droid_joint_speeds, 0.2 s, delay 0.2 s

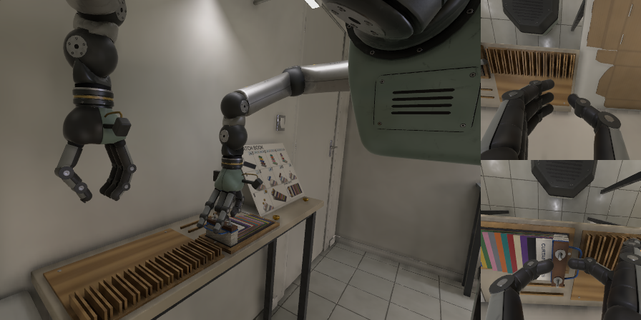R joints 93 8 -112 98 -67 0 79, 457 8 905, 0 1 -100, -17 98 1, 20, tips 0 -20 129, 23 98 133, 0 18 131, -23 102 129. L joints 123 55 -128 112 -74 13 53, 484 334 1040, -1 0 -100, -1 100 0, 21, tips 0 20 144, 23 -19 147, 0 -19 147, -23 -18 146. Torso joints 804. Base. Camera 28 496 1166, 63 -77 -14, -77 -64 5

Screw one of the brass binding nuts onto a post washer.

[0.01, 0.01, 0.01, 0.00, -0.01, 0.01, 0.00, 0.84, 0.000, 0.000, 0.000, 0.000, 0.000, 0.000, 0.000, 0.000, 0.000, 0.000, 0.000, 0.000, 0.00, 0.00, 0.00, 0.00, 0.00, 0.00, 0.00, 0.83, 0.000, 0.000, 0.000, 0.000, 0.000, 0.000, 0.000, 0.000, 0.000, 0.000, 0.000, 0.000, 0.000, 0.000, 0.000, 0.00]
